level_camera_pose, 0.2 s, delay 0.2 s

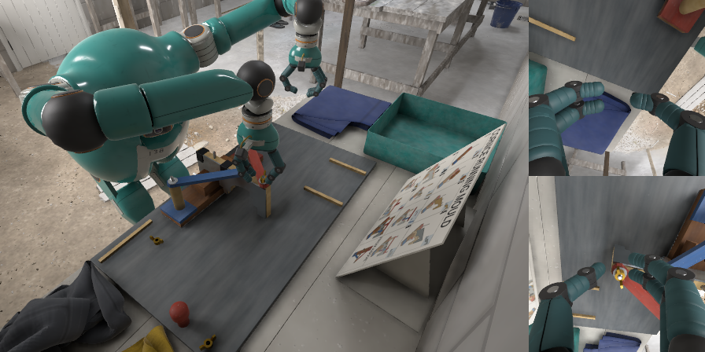R -20 510 560, 0 100 0, -92 0 38, 28, tips 0 -23 145, 12 22 146, -12 22 147. L 104 483 889, -1 100 -1, -96 -1 28, 28, tips 0 24 129, 12 -22 131, -12 -22 131. Base. Camera 686, -1 67 74, 100 2 0
R495628390500600500408500538028t500500500i500500500m500500500 L526621472499600499404499528028t500500500i500500500m500500500 B500500500

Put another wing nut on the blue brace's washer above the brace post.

R488632370500600500402500479029 L526621472499600499404499528029
